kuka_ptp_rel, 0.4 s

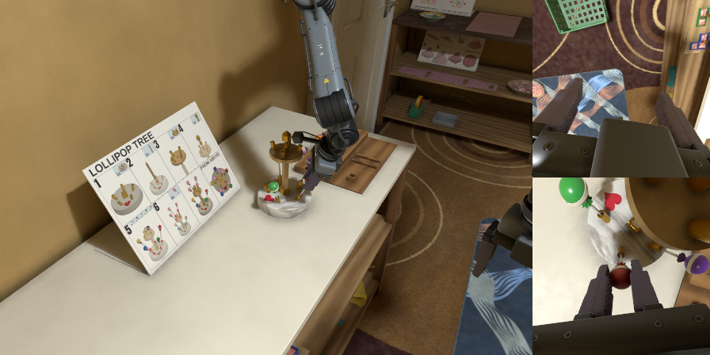R joints 52 27 -110 75 -63 -41 10, 353 -282 118, 4 -40 -91, -71 -66 26, 26. L joints 18 2 2 84 7 -103 -9, 535 285 308, 0 0 -100, 0 -100 0, 94. Torso joints 739. Base. Camera 1113 354 814, -56 -60 -57, -73 68 1

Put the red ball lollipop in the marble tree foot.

R: GRIP(38.9)
